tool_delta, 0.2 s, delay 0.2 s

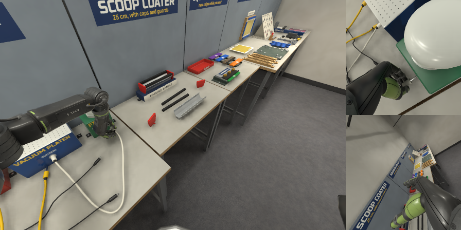R 146 -27 416, -66 19 73, 74 3 67, 96, tips 15 -12 123, 21 106 124, 4 106 125, -13 107 122, -28 104 102. L -304 537 452, 32 86 39, 62 -50 61, 9, tips 16 -36 124, 22 -60 126, 4 -59 125, -12 -55 123, -28 -55 110. Base. Camera 1403, 0 69 72, 100 0 0

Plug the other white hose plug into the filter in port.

R500500500500500500500 L511500500500501500491t503470487i499518493m500507497r501505498l500500500 B500500500
